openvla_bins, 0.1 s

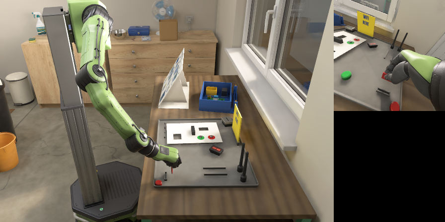R 19 224 1132, 13 69 71, 99 -10 -9, 0, tips 16 42 123, 23 54 125, 7 55 125, -10 43 55. Base. Camera 825, -2 -87 -49

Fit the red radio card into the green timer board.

145 125 131 125 137 126 0 128 128 128 128 128 128 128 128 128 128 128 128 128 128 128
